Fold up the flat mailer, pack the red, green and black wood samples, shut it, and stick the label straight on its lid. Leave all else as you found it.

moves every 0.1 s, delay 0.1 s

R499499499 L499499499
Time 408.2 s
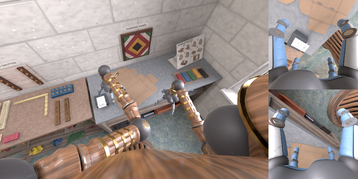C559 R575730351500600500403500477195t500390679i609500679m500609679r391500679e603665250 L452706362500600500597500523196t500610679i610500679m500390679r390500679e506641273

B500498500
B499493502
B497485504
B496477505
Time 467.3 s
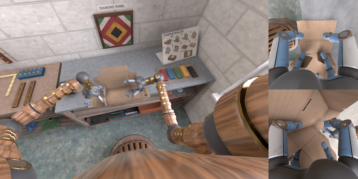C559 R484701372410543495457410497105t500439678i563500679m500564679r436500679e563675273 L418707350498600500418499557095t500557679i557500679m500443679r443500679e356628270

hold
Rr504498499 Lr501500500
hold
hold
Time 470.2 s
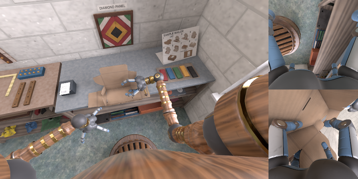C559 R484701373410543494457410499106t500438678i563500679m500564679r436500679e565674275 L415728300492598516407487534196t500637659i638500662m500363662r362500662e351632218

L500509503500498500500
L500505506
Rr504498499 L500503507
L500502505
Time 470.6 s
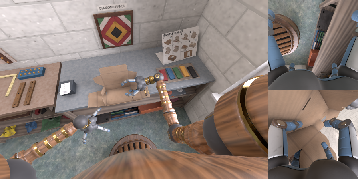C559 R484701373410543494457410499106t500438678i563500679m500564679r436500679e565674275 L415732300491598516406487530196t500637659i638500662m500363662r362500662e353634217

hold
hold
hold
L500499506
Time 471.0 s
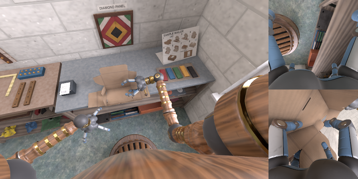C559 R484701373410543494457410499106t500438678i563500679m500564679r436500679e565674275 L415733301491598516406487531196t500637659i638500662m500363662r362500662e353634218

L499497511
L499493509
L500488504e498498499
L501484502e498498497
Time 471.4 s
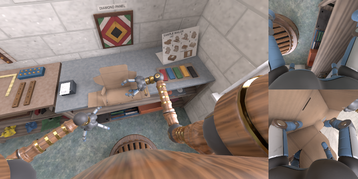C559 R484701373410543494457410499105t500438678i563500679m500564679r436500679e565674275 L414732304491598516406487531196t500637659i638500662m500363662r363500662e353634220

L502483502
L501483503501502498500r497501498
R500512500 L501484504502504496500
Rr507499499 L502484506503505495500r494501495
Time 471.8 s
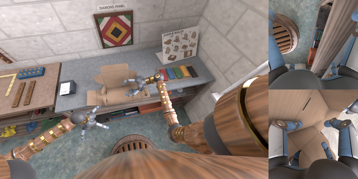C559 R484701373410542494458409500105t500439678i563500679m500564679r434500679e565674275 L414724305493598516406488533196t500637659i638500662m500363662r367499665e351632220

L503483508503506495500t500497503i497500502m500503502r498501497
Rt500474500 L506481511503507495500t500495505i494500503m500506503r499501498
Rr511499500 L508480514503509495500t500493507i491500505r499501499e492488504
Rr514499499 L508480515502511495500t500497503i495500502m500505502r497499498
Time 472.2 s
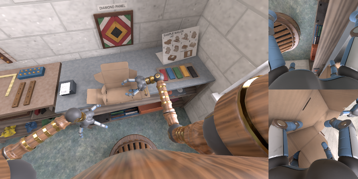C559 R484701373410542494458409500105t500439678i563500679m500564679r429500679e565674275 L415717308501598517409493542196t500633662i634500664m500367664r381502671e347626221

Rr518499499 L507481516501512496500t500495504i494500504m500507504r494498498
Rt500494501i496500499m500496499r504500499 L505483518500512498500t500491507i490500507m500511507r494498499
Rt500503500i491500499m500491499r501500500 L503486519498511499500t500497502i496500502m500504502r496500499
Rt500503500i492500499m500493499r499500500 L503490520499507498500t500484508i478500509m500522510r517501507
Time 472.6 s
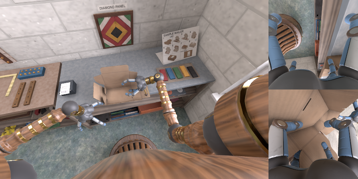C559 R485702373410543495457410499101t500440679i561500678m500562678r435500679e565674275 L417710315507599515418497557196t500624670i625500670m500376670r387499675e342620230

Rt500504500i494500500m500494500r503499500 L504494520501503495500t500479509i471500511m500529511r526501509
Rt500499500i498500500m500498500r503499500 L504496518501498494500t500472510i460500511m500540511r537501508
Ri501500500m500500501r502499499 L505497516501495493500t500469509i457500509m500543509r539501503
Rt500496500m500502500 L507499514502493493500t500474506i464500505m500535505r531501499e507513493
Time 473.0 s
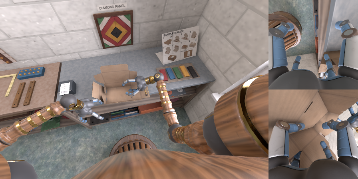C559 R485702373410544494456410499088t500447678i554500678m500555678r432501679e565674275 L419707322515598515419503559167t500598680i589500682m500411682r423499685e341618236

Rt500495500i502500500m500502500r502499499 L508500513503492494500t500480502i475500501m500525501r520501496e509517490
Rm500502500r502499500 L510500510503491495500t500512495i525500494m500475494r466500495
Ri502500500 L511500509504489496500t500507495i513500494m500487494r480500496
L511499508506489496500t500502496i514500495m500486495r481500496
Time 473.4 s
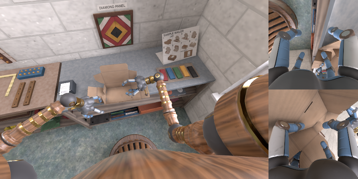C559 R485702373411544494456410499091t500447678i556500678m500557678r430501679e565674275 L423707328521596521413509548142t500585682i576500683m500424683r427500683e344624233

Ri501500501r503499500 L511498506507489497500t500498499i507500498m500493498r493500498
L509498505507490499500t500503499i509500499m500491499r490500499
L507497506507492500500t500499499i500500499m500499499r498500499
Rm500501500 L506496506507495501500t500495500i499500500m500501500r502500500
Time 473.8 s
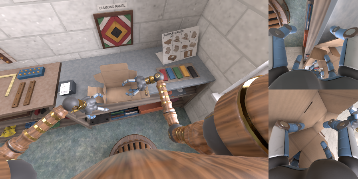C559 R485702373410544494456410499091t500447678i558500679m500557678r429500679e565674275 L426706331520592533407508535152t500586679i586500679m500414679r415500679e350631226

L505496506506497502500t500487500i487500500m500513500r514500500
L505496505506497501500t500477499i471500499m500529499r530500498
L505496505506497501500t500468495i456500493m500544493r544500492
L505496504507498501500t500469493i458500489m500543489r542500489
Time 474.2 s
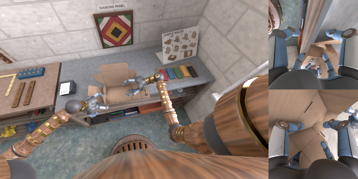C559 R485702373410544494456410499092t500447678i558500679m500558678r429500679e565674275 L428704334517589543405504529110t500565678i564500679m500436679r438500678e354636222

L506496503507498500500t500477494i467500488m500533488r531500489
L505496503507498500500t500495499i491500497m500509497r508500498
L504497502507499500500t500507504i512500506m500488506r487500507e501499492
L504498503507501500500t500520507i531500511m500469511r469500511e495493496
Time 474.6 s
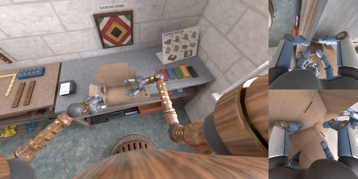C559 R485702373410544494456410499092t500447678i558500679m500558678r428500679e565674275 L430703336515584551404500527048t500540672i528500668m500472668r472500668e357639217

L504499503507503500500t500510505i519500508m499476510r480500508e493491498
L506500503507504498500t500510502i515500503m497467509r485500503e494492496
L507501504507504498500t500503501i504500501m496466509r496500501e493491497
L509502504507504498500t500502500m495463507r498500500e497495496
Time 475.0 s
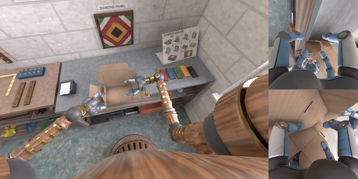C559 R485702374411545494455410498093t500445678i558500679m500558678r429500679e566674276 L430701338519578560405499531075t500557679i555500679m503463674r445500679e354634215

L509503503507503498500t500497500i497500500m496477506r503500500e501501493
L510503502508502498500t500495499i495500499m497491503r506500499e502501493
L510503501509502499500t500488497i483500496m498510499r517500496e501500493
L509504501510503499500t500479493i470500489m498523492r530500489
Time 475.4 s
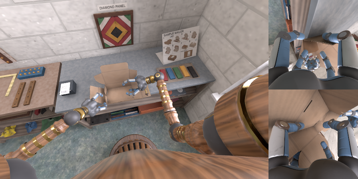C559 R486703374411545494455410497093t500446678i558500679m500558678r430500679e567674276 L431701338525570567407499537073t500554679i552500678m502461675r448500678e350629213

L507503501510504498500t500473489i463500483m499528486r537500483
L505501501509504497500t500484493i479500490m499518491r521500490
L502500501507505497500t500516507i524500510m500470511r476500510
L500500503503507499500t500526511i533500514m500462515r467500514
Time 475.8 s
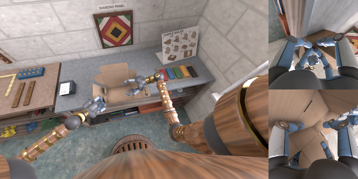C559 R485702373411544493456410497092t500446678i558500679m500558678r430500679e566674276 L434701339533559574410497543024t500530670i519500665m500487664r482500665e351630207

L499500505500508500500t500526509i530500511m500469511
L503501504499506500500t500514504i511500503m499472508
L505501503i502500500m499473507r497500501
Lt500501500m499472507
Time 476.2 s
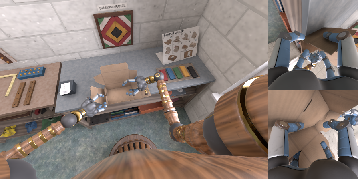C559 R486702373411545493455411497093t500445678i558500679m500558678r431500679e567674276 L433701340541558570414497551078t500560682i552500679m501463675r450500678e345622214

Lt500497499i499500500m498472506
Lt500495498m498474505
L506502502t500494498i499500500m498490503r502500500
Rt500497500 Lt500490497i493500498m498505499r507500498
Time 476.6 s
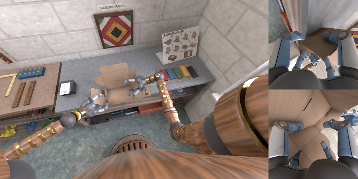C559 R486702374411545493455411496094t500445678i558500679m500558678r432499679e568674277 L433701340542558570415498552090t500557680i551500679m501448679r450500679e344620216

Rt500492501i505500500m500505501r502501500 Lt500487496i487500496m499515496r513500496
Lt500486496i484500495m500519494r516500495
Rt500497500i499500500m500498500 Lt500494498i493500498m501508498r507500498
Rt500501500i495500500 Lt500496500i497500500m501504500r503500500
